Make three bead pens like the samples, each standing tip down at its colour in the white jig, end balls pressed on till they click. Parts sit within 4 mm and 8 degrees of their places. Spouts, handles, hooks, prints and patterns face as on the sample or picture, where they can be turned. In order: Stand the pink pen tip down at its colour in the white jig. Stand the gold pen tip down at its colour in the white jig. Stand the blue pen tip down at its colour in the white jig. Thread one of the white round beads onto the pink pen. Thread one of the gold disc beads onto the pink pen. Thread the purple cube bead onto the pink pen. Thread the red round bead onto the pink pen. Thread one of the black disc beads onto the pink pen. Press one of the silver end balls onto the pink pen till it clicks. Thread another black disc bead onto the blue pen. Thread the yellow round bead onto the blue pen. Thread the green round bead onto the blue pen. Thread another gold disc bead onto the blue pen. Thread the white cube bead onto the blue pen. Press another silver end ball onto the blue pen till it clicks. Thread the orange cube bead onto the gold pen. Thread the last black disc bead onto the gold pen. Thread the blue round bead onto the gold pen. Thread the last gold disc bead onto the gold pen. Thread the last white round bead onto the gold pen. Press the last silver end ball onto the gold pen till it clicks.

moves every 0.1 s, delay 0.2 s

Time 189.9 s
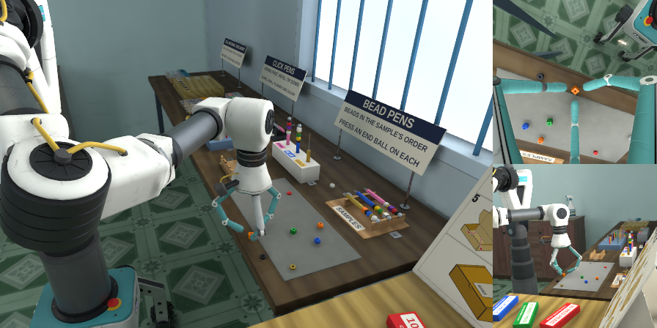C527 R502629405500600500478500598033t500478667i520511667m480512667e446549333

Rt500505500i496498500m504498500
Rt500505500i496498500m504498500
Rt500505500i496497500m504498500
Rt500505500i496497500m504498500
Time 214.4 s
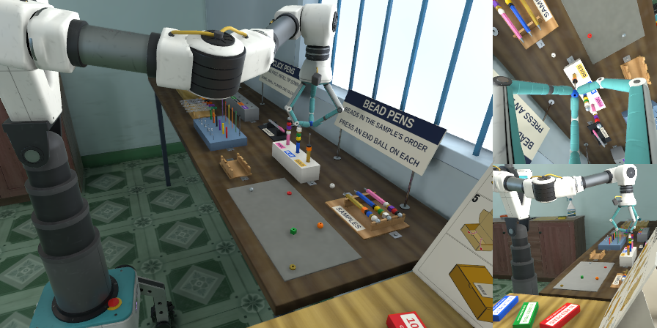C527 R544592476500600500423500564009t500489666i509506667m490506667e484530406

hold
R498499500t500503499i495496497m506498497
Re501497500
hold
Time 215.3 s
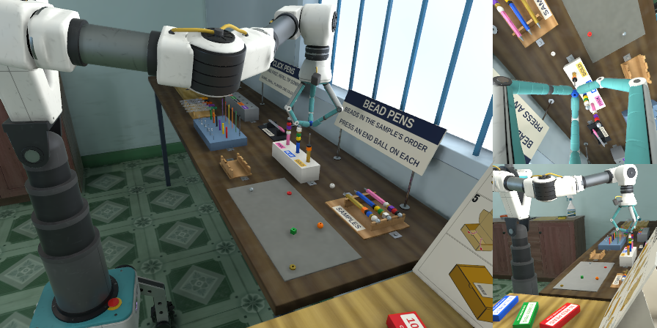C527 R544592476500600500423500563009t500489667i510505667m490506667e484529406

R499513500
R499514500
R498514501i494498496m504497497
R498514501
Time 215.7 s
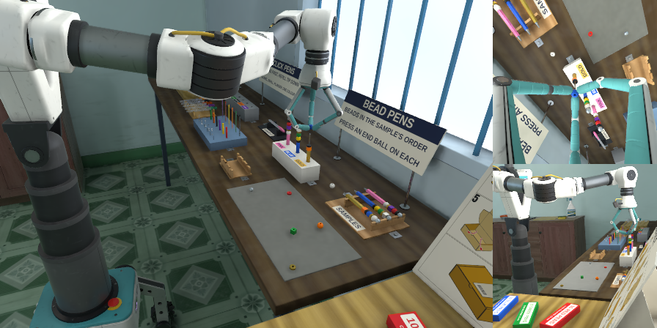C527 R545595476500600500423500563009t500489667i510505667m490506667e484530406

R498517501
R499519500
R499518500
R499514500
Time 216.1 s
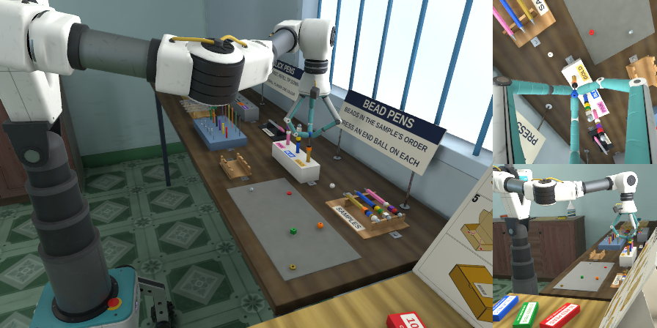C527 R544602476500600500423500563009t500489667i509505666m490506667e483534407

R498509501
hold
hold
R499499500t500504498i496497498
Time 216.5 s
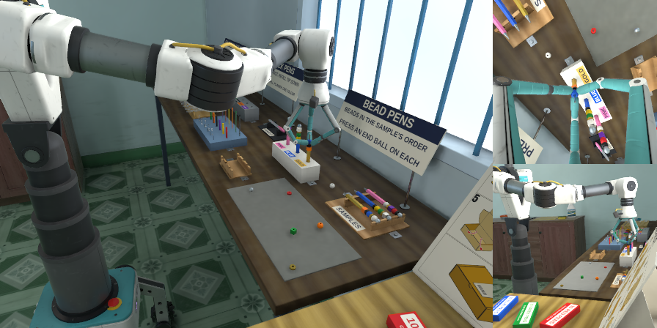C527 R544606476500600500423500563009t500489667i509505666m490506667e483536407

hold
Rt500503498i497498498m504498498
Rt500501499i498499499m501499499
R499500501t500499500i500501500m499500500
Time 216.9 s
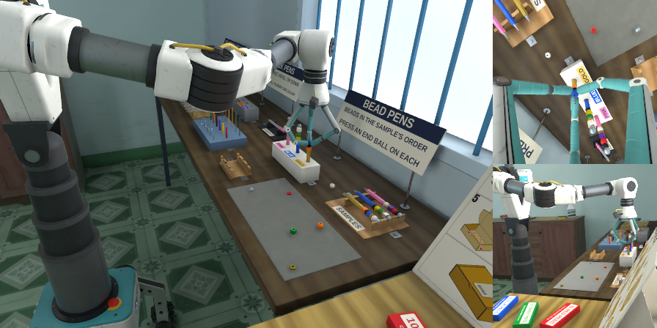C527 R545606476500600500423500563009t500489667i509505667m490506666e483536407

Rt500499500i501501500m499501500
Rt500498500m499501500
Rt500497500i502501500m498501500
R498497500t500494500i505503500m495503500
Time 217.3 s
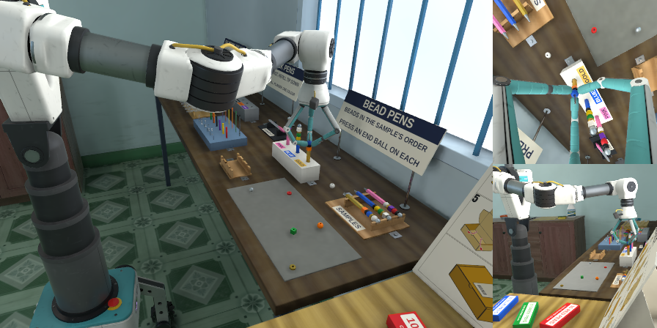C527 R545606476500600500423500563013t500488667i511506667m488507667e483536407

R498491500t500490500i510506500m491505500
R499482500t500488501i511506501m490506501
R499467501
R498457499
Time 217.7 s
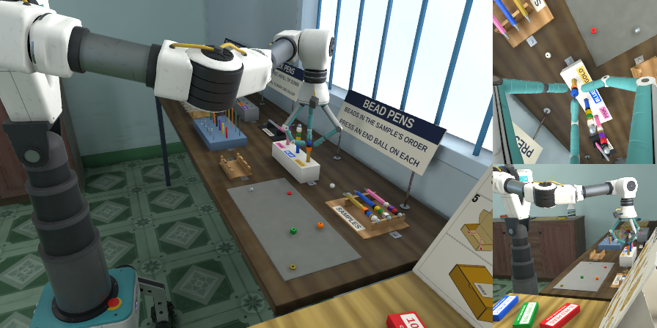C527 R544605476500600500423500563031t500478667i519511667m481511667e483536407

R495459487
R493471472e503489469
R489491457
R488506447
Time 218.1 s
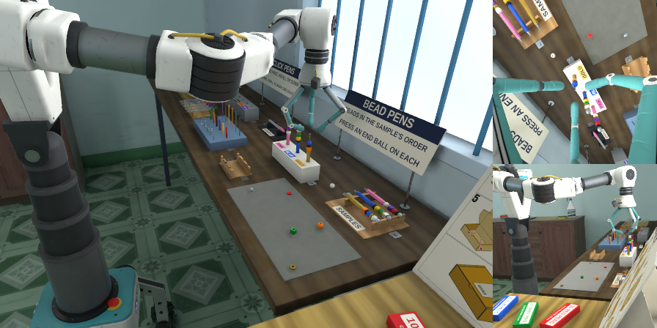C527 R544592474501600500423500563042t500472668i524514668m476514668e484531405

R486517442
R485520441
R485520441499500500500
R485520441
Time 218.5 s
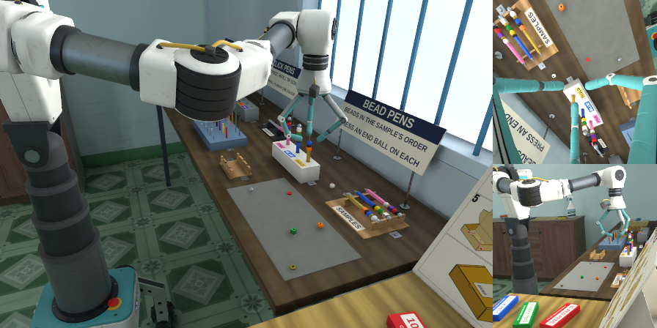C527 R539596453501600501423500563042t500472668i524514668m476514668e481534381

R486521441
R486520441e478505449
R486520441e476502450
R485520440
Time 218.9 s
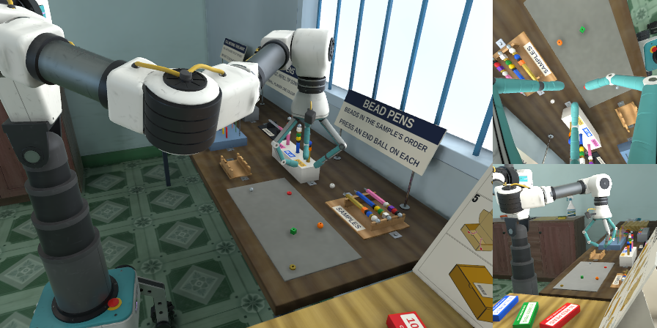C527 R535602434501600500423501563042t500472668i524514668m476514668e476537367

R485520441
R486521441499500500500
R486520441
R486520441
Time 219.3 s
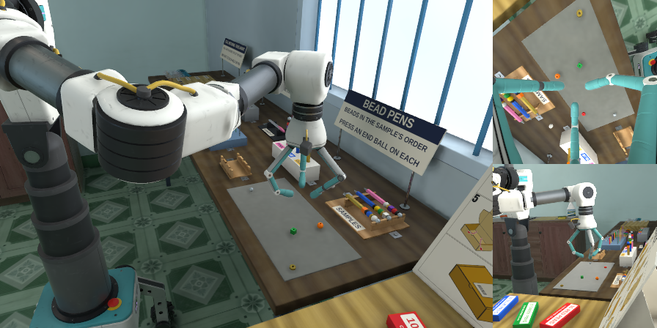C527 R529611411501600500423501564042t500472668i524514668m476514668e464538346

R486520443
R487519447
R490518457
R492516469
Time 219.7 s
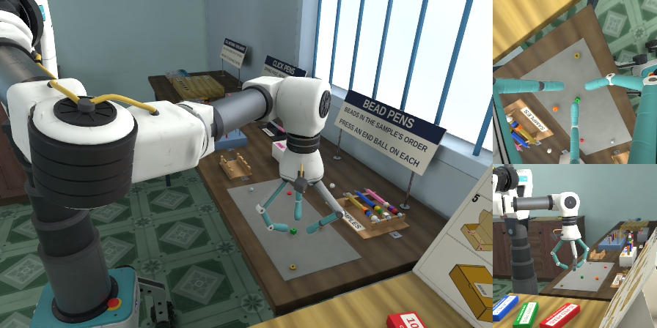C527 R525617393501600499423501563042t500472668i524514668m476514668e455538336

R495513481
R496510488
R498507493
R498505496500500499500
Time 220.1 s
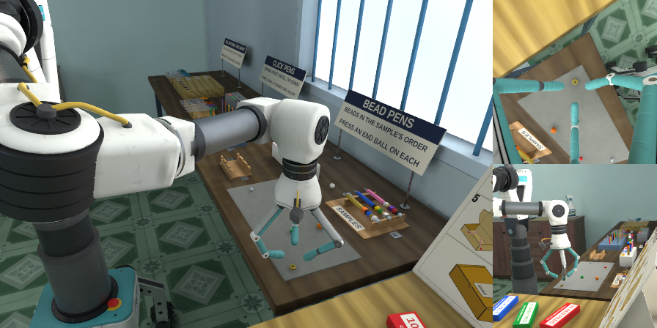C527 R523624381501600499423501563042t500472668i524514668m476514668e448537329

hold
hold
hold
hold
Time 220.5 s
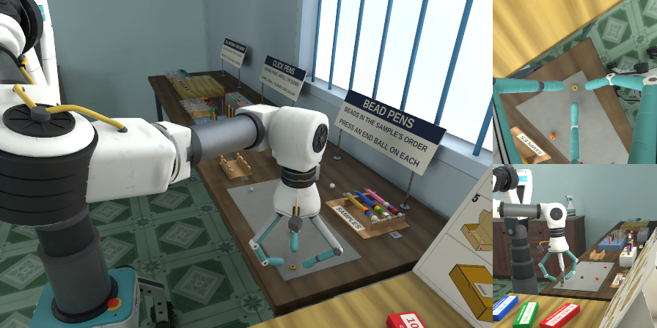C527 R522625380502600499423502563042t500472668i524514668m476514668e447537328

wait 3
R499504501t500505500i495497500m505497500
R499510501
R499513501t500505500i495497500m505497500
R499511501t500505500i495497500m505497500
R499507501t500505500i495497500m505497500
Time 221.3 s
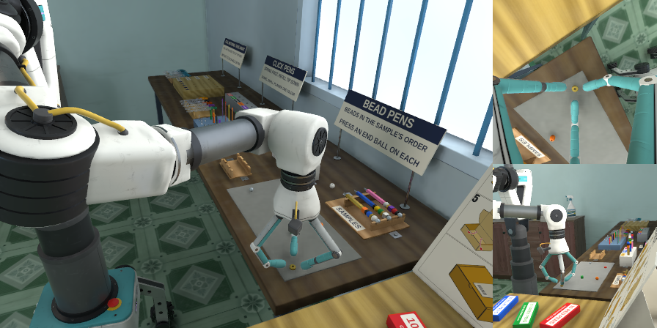C527 R522628380502600499423502563032t500477667i519511668m481511668e447538328

Rt500505500i495497500m505497500
Rt500505500i495497500m505497500
Rt500505500i495497500m505497500
Rt500505500i495497500m505497500
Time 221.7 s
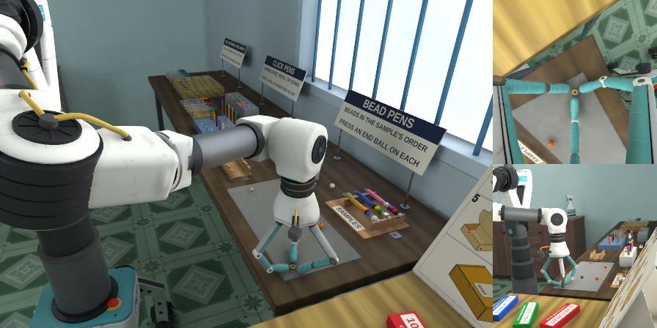C527 R522630380502600499423502563018t500484667i513507668m487507668e447539329

Rt500505500i495497500m505497500
Rt500505500i499500500m501500500
Rt500503498i496498497m504498497
Rt500502497i495497496m505497496
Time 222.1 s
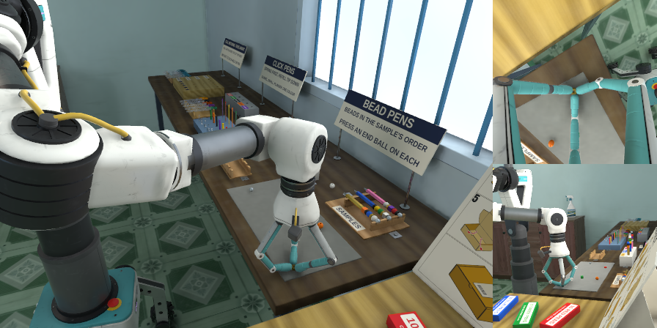C527 R523630380502600499423502563007t500489668i508505668m492505668e447539329

Rt500502498
Rt500503498
R498498501t500504498i494496497m506497497
R499492501t500505497i494496496m507496496
R500484504i493495496
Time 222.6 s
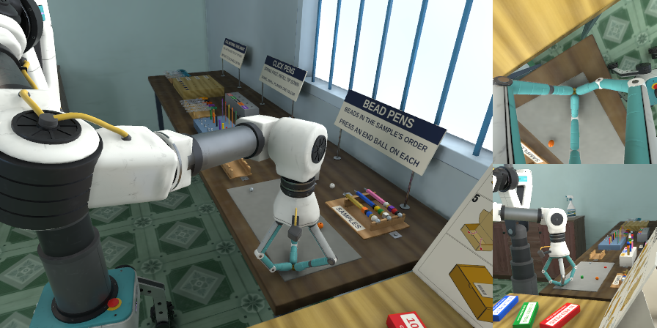C527 R522630380502600499423502563006t500490666i508505667m492505667e447539329

R503475515t500506496i492495495m508495495e509493505
R505471529
R508471544t500507496i491494494m509494494
R509473553500500501500
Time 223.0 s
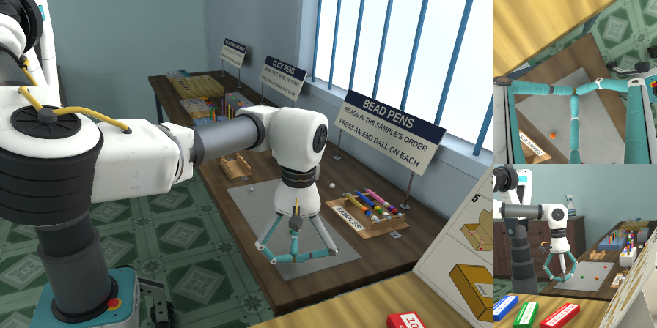C527 R523625383502600499423502563006t500490666i508505667m492505667e448538329

R511475558t500509495i489493493m511493493
R512475559
R511476559t500510494i488492492m512492492
R511475559
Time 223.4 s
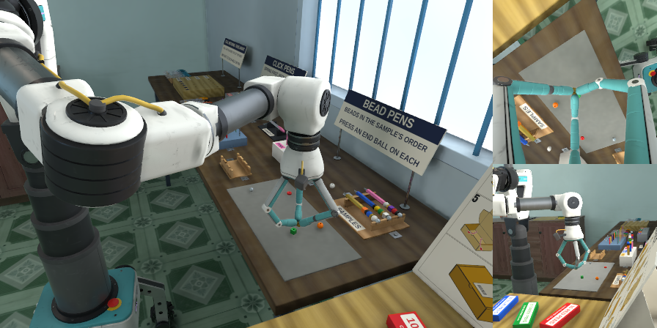C527 R527616401501600499423501563006t500490666i508505667m492505667e457538338

R511475559t500511494i487491491m514491491
R511476560e528494545
R511476560t500512493i485490490m515490490
R511475559
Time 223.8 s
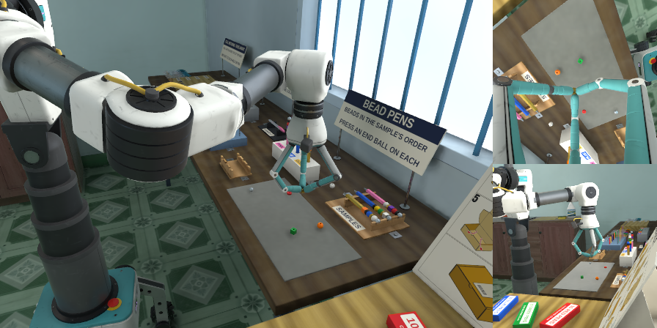C527 R532607424501600499423501563006t500490666i508505667m492505667e470539356

R511476559501500500500
R511476559
R511476559
R511476559
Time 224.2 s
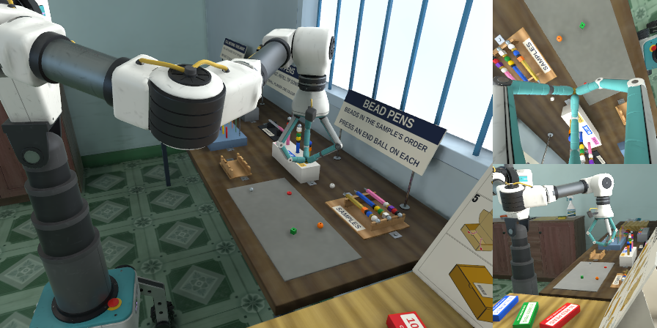C527 R537600442501600500423501563006t500490666i508504667m492505667e477537369

R511478557
R510480554
R508486545
R506491535
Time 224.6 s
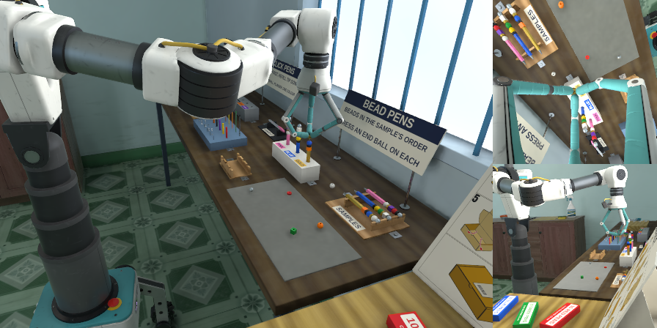C527 R541592462500600500423500564006t500490666i508504667m492505667e483533389

R504496524
R502498516
R501499511
R500499507
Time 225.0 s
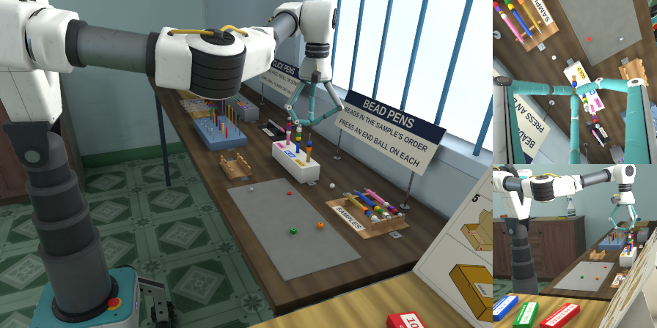C527 R544590475500600500423500563006t500490666i508504667m492505667e484529405

hold
hold
R499499501500500500500
Ri485489489m515489489
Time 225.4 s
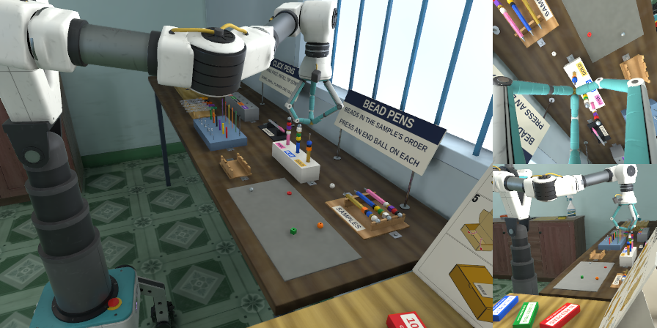C527 R544590476501600500423500563006t500490666i508504667m492505667e484529407

hold
hold
hold
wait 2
R497504501
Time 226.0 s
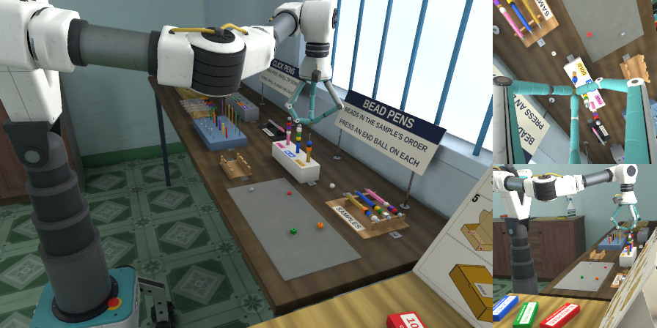C527 R545590476500600500423500563006t500490666i508504667m492504667e484529407

R496509501
R496515501
R497517501
R498518500
R499517500
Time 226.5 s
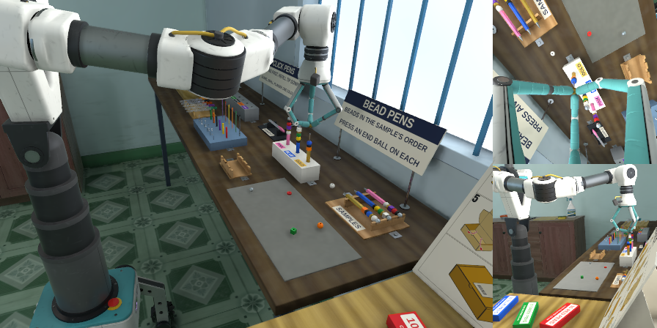C527 R544593477500600500423500563006t500490666i508504667m492504667e484531407

R499517500e499505502
R499515500
R499509501500500500500
hold
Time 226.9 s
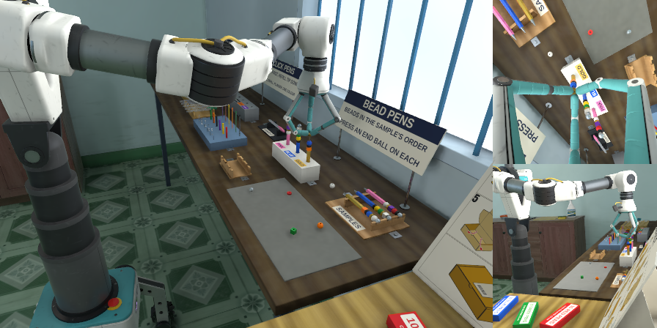C527 R544599476500600500423500563006t500490666i508504667m492504667e483534407

hold
hold
R498500500t500509495i489491492m511491492
Rt500503499i496497498m504497498
Rt500499500i500501500m500501500
